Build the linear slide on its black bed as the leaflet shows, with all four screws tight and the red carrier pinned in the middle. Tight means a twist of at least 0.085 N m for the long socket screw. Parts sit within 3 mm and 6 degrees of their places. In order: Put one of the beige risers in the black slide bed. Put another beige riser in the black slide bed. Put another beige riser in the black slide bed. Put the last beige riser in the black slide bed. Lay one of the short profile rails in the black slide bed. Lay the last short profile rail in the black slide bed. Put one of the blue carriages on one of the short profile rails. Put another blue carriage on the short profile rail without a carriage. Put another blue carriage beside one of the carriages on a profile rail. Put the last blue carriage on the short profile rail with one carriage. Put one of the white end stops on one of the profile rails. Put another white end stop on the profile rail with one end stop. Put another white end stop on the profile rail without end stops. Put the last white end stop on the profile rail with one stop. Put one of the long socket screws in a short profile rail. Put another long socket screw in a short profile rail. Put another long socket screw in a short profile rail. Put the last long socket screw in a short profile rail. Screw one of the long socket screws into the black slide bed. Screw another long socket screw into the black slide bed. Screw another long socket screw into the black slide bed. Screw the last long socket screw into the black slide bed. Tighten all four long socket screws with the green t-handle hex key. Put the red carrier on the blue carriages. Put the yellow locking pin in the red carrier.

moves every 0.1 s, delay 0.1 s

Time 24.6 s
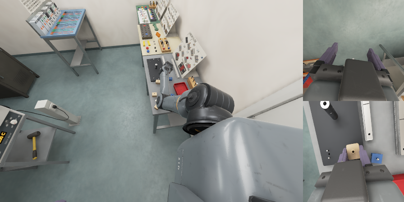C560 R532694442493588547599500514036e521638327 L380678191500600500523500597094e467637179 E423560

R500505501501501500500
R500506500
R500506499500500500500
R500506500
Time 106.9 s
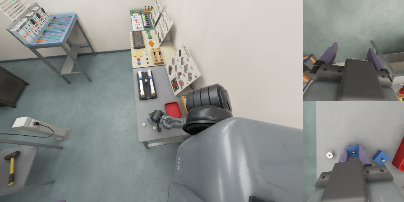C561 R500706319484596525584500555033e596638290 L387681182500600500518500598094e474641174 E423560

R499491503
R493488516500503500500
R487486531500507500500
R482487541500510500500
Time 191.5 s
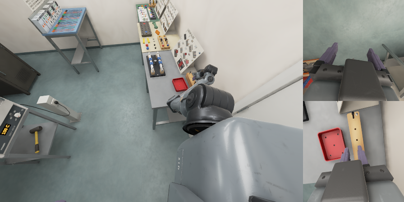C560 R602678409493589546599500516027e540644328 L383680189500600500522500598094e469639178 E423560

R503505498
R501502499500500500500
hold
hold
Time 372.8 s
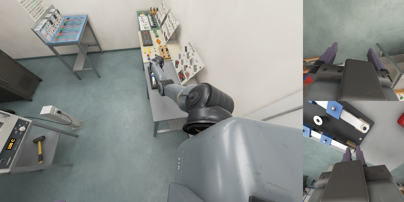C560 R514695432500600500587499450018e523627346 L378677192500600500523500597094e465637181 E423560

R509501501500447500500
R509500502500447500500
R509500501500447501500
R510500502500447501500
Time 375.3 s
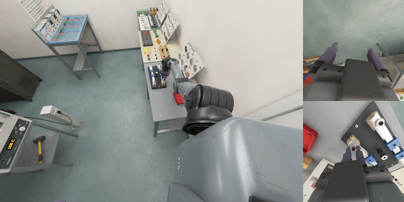C560 R530702434500600500411500546018e544624352 L378677192500600500523500597094e465637181 E423560

R500503501
hold
hold
hold
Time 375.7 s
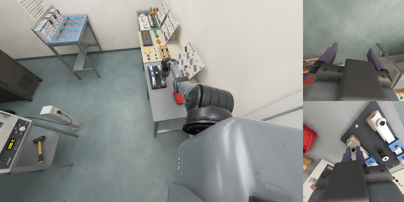C560 R530703434501600500411501546009e544623352 L378677192500600500523500597094e465637181 E423560

hold
hold
hold
R499500500500525501500
R499500500500549501500
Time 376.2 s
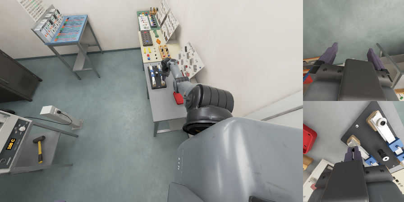C560 R533704433500600500419500558009e547625350 L384678189500600500521500598094e470638179 E423560

R499500500500557500500
R499500500500558500500
R498500500500558501500
R498500501500558501500
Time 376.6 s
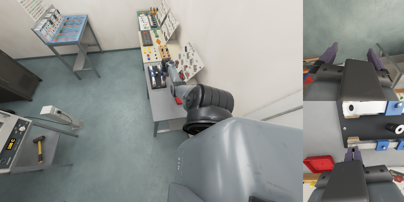C560 R533704433500600500481501598009e544629347 L384678189500600500521500598094e470638179 E423560

R498500501500558500500
R498500501500558500500
R498500501501558501500
R498500502501558501500
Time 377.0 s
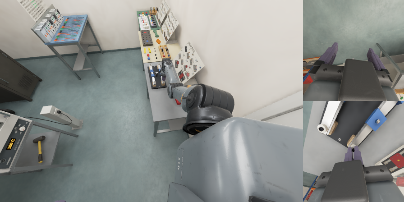C560 R533704433500600499564501577009e539630345 L384678189500600500521500598094e470638179 E423560

R499500502501558500500e485493506
R499500502500558500500
R499500502501558500500
R499500502501558500500
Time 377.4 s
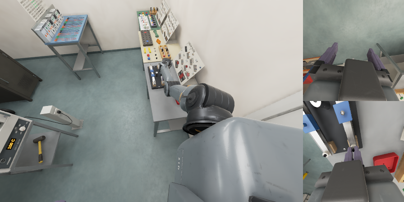C560 R533704433500600499600500499009e533628347 L384678189500600500521500598094e470638179 E423560

R499500502501558500500
R500500502501558501500
R500500502501558501500
R500500502500558500500
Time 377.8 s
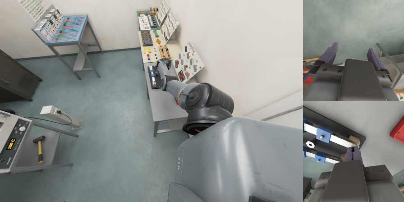C560 R532704433499600500554500416009e527619353 L384678189500600500521500598094e470638179 E423560

R500500502500558500500
R501500501501558500500
R501499501501558499500
R501499501500558500500
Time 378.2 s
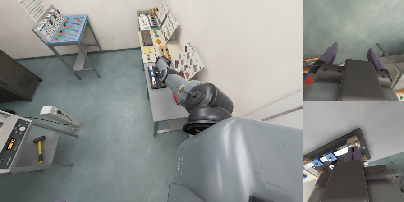C560 R530703434500600500467501406009e523611360 L378677192500600500523500597094e465637181 E423560

R501499501500557500500
R500499500500554500515e504491506
R500499500500535500510
R500499500500515500500
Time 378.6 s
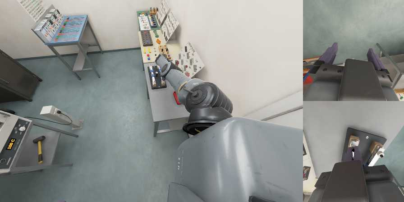C560 R530703434500600500412500452009e525606362 L378677192500600500523500597094e465637181 E423560

hold
hold
hold
hold
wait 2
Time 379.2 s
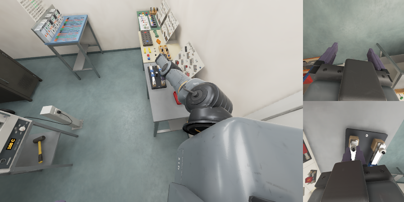C560 R530703434500600500411500455019e525606363 L378677192500600500523500597094e465637181 E423560

R500500500500475500500e497507496
R500500500500451500500
R500501499500443500500
R501501500500442500500
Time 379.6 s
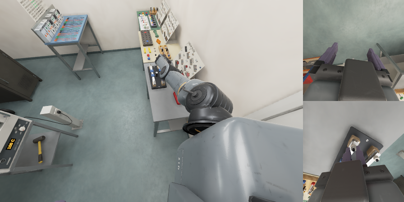C560 R530703434500600500451500413019e523610360 L378677192500600500523500597094e465637181 E423560

R500501500500441500500
R500500500500441500500
R500500500500442500500e503520486
R500501500500442500500
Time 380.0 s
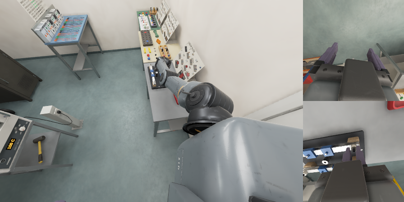C560 R530703434500600500527500404019e523615357 L378677192500600500523500597094e465637181 E423560

R500501500500442500500
R500500500500442500500
R500500500500442500500
R500501500500442501500
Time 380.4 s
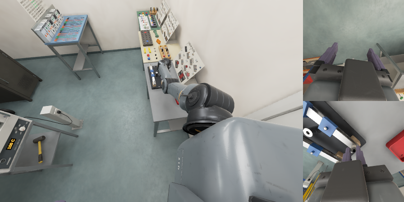C560 R530703434500600500596500472019e528626349 L378677192500600500523500597094e465637181 E423560

R500500500500442501500
R500500500500442500500
R500501500500443500500
R500500500500442501500
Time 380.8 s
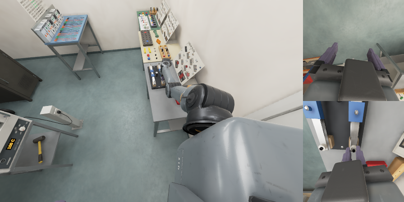C560 R530703434500600499582500558019e533629346 L378677192500600500523500597094e465637181 E423560

R500499501500442501500
R500500501500443501500
R500500500500443501500
R500500500500442500500
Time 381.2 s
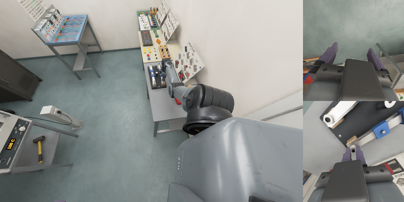C560 R530703434500600499506501600019e538629347 L378677192500600500523500597094e465637181 E423560

R500500500500442500500
R500500500500446501481
R500500500500469501500
R500500500500498501500
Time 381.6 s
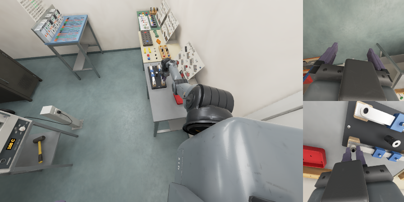C560 R530703434501600500438500579019e543625350 L379677192500600500523500597094e465637181 E423560

R500500500500526500500
R500500500500547500500
R499500501500556500500
R499500501500559500500
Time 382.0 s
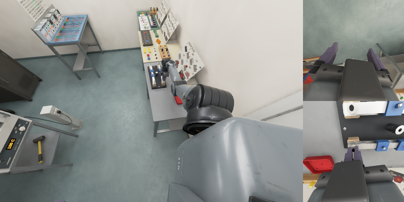C560 R533704433500600499491501600009e543629347 L384678189500600500521500598094e470638179 E423560

R499500501501559500500
R498500501501558500500
R498500501500558500500
R499500502500559501500
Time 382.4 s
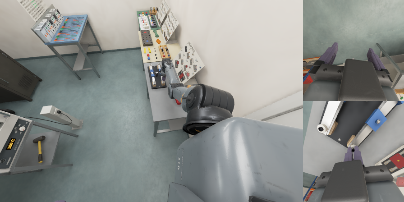C560 R533704433500600499572500570009e539631345 L384678189500600500521500598094e470638179 E423560

R499500502501559501500e485494504
R499500502501558500500
R499500502500558500500
R499500502500558500500
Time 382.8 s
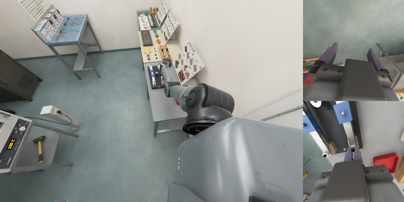C559 R530703435500600499599500488009e530626349 L380677192500600500522500598094e467637181 E423560

R499500502501559500500
R500500501501559500500
R500500501501558500500
R500500501500558500500
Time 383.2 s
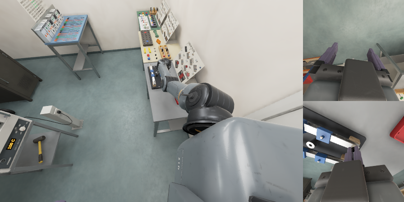C560 R533705433500600500563500422009e529623351 L384678189500600500521500598094e470638179 E423560

R500500501500558500500
R500499501501558500500
R500499501501558500500
R500499501500558500500
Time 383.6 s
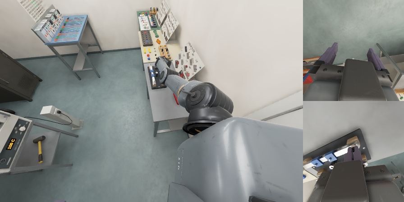C560 R533705433500600500469501405009e527612358 L384678189500600500521500598094e470638179 E423560

R500499501500558500500
R500499501500554500515
R500499501500535500509
R500499501500515500500
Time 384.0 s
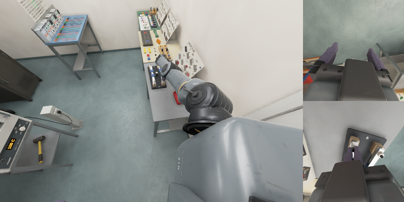C560 R533705433501600500413500451009e529607362 L384678189500600500521500598094e470638179 E423560

hold
R500499501501501500500
hold
R499501499
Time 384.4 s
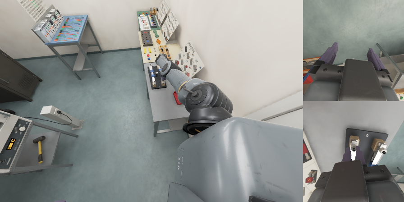C561 R530708429500600501411501454018e527610357 L383682184500600500521500598094e470641174 E423560

hold
hold
R500500500500475500500
R500500500500450500500
R500501500500442500500
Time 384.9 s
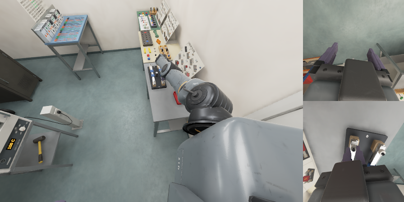C560 R530703434500600501425501434018e524608361 L378677192500600500523500597094e465637181 E423560

R500500500500442500500
R500500500500442500500
R500501500500441500500
R500501500500441500500
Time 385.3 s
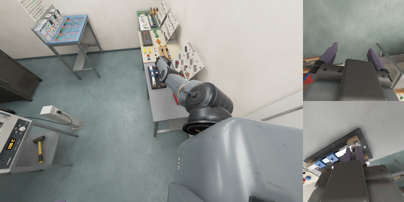C560 R530704434500600501505501400018e523615357 L378677192500600500523500597094e465637181 E423560

R500500500500442500500
R500500500500442500500
R500501499500442500500
R500501500500442500500
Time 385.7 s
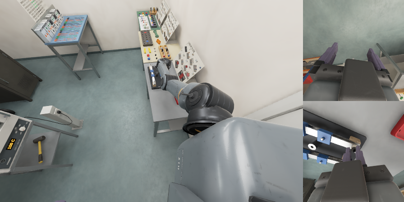C560 R530704434500600500582500442018e526623351 L378677192500600500523500597094e465637181 E423560

R500500500500442500500
R500500500500442500500
R501500500500443501500
R500500500500443501500
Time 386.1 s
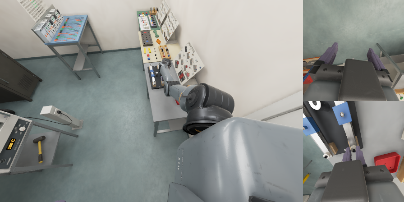C560 R530704434500600500596500528018e532628347 L378677192500600500523500597094e465637181 E423560

R500500500500442500500
R500501500500442500500
R500500501500443501500
R501499501500442501500
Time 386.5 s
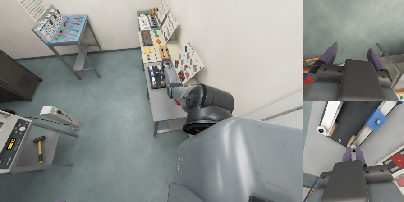C560 R532705433501600499537500593018e540630345 L384678189500600500521500598094e470638179 E423560

R500500500500442501500
R500501500500442501500
R500500500500447501482
R500499500500470500500
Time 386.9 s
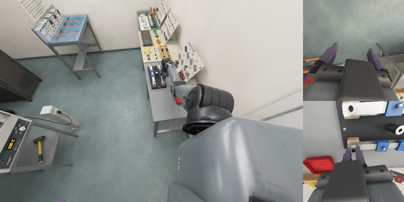C560 R532705433500600500460500592018e544628348 L384678189500600500521500598094e470638179 E423560

R499500500500497500500
R499500500500526500500
R499500500500548501500
R499500501500557501500
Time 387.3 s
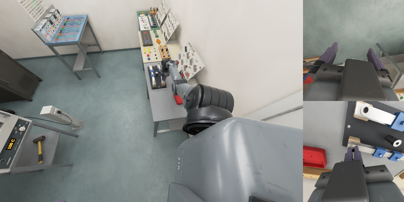C560 R533705433501600499460501592009e544628347 L384678189500600500521500598094e470638179 E423560

R499500501500559500500
R499500501501559500500
R499500501501559500500
R499500501500559501500
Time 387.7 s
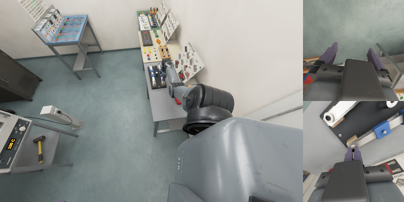C560 R533705433500600499535500594009e541630345 L384678189500600500521500598094e470638179 E423560

R499500501500559501500
R499500502501559500500
R499500502501559500500
R499500502501559500500e484488510
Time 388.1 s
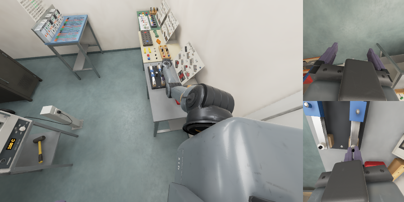C560 R533705433500600500598500522009e534629346 L384678189500600500521500598094e470638179 E423560

R499500502500559500500
R499500502500559500500
R500500502501559500500
R500500502501559500500
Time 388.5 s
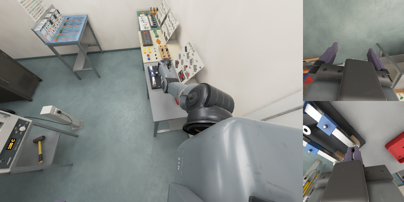C560 R532705433500600499579500438009e529621352 L384678189500600500521500598094e470638179 E423560

R500500502501559500500
R500499501501559500500
R500499501501558500500
R500499501500559500500
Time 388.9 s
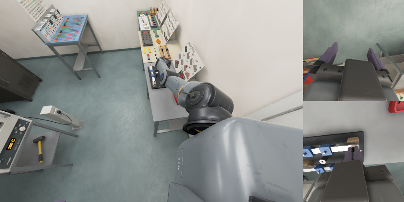C560 R532705433500600500502500400009e527613358 L384678189500600500521500598094e470638179 E423560

R500499501500559500500
R500499501500558500500
R500499501500554500515e504493505
R500499501500535500509
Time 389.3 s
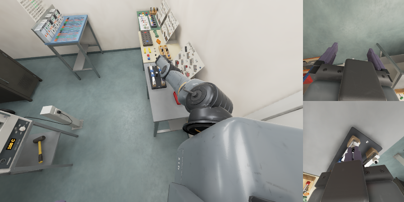C560 R532705433500600500424500435009e529608361 L384678189500600500521500598094e470638179 E423560

R500499501500515500500
hold
hold
hold
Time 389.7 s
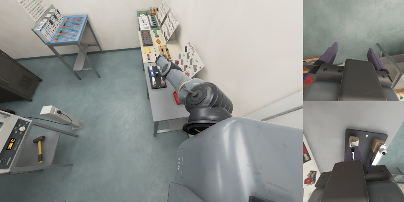C560 R532705433500600500411500454018e529607362 L384678189500600500521500598094e470638179 E423560

hold
hold
hold
R500500499500476500500
R500500500500451500500
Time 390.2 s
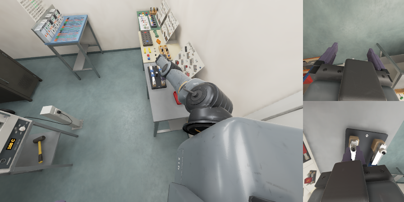C560 R530704434500600500413500451018e526606363 L378677192500600500523500597094e465637181 E423560

R499501499500442500500
R500501500500441500500
R500501500500441500500e497520486
R500500500500442500500
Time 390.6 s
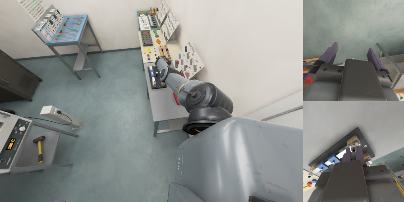C560 R530704434500600500494500400018e524614358 L378677192500600500523500597094e465637181 E423560

R500501499500442500500
R500500500500442501500
R500500500500442501500
R500500500500442500500
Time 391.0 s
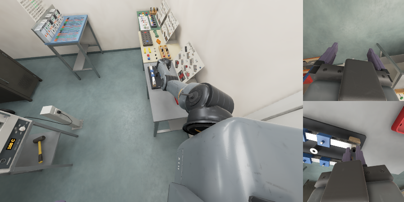C560 R530704434500600500566500425018e525620353 L378677192500600500523500597094e465637181 E423560

R500501500500442500500
R500501500500442501500
R500500500500442501500
R500500500500442500500
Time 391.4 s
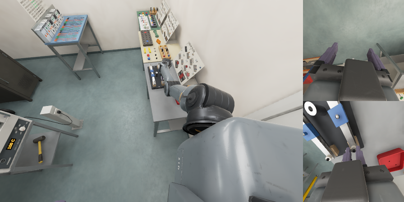C560 R532705433500600499598500518018e535629346 L384678189500600500521500598094e470638179 E423560

R500501500501442500500
R500500500500442501500
R500500500500443501500
R501499501500443501500
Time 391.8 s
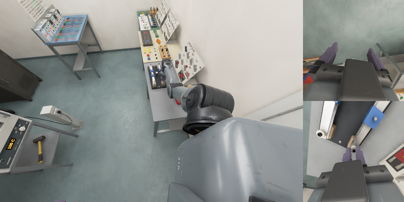C560 R532705433500600499557500582018e539630345 L384678189500600500521500598094e470638179 E423560

R500500500500442500500
R500500500500442500500
R500500500500442501500
R500500500500447501482
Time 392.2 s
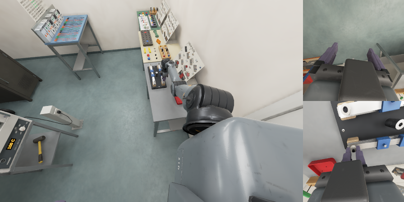C560 R532705433501600500471501596018e544628348 L384678189500600500521500598094e470638179 E423560

R500500500500470501500
R500500500500497500500
R499500500500526500500e493508493
R499500500500548500500
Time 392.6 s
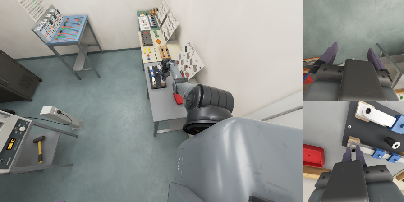C560 R530704434500600500453501588009e542626350 L379677192500600500523500597094e465637181 E423560

R499500500500556500500
R498500501500558500500
R498500501500558500500
R498500501501558500500
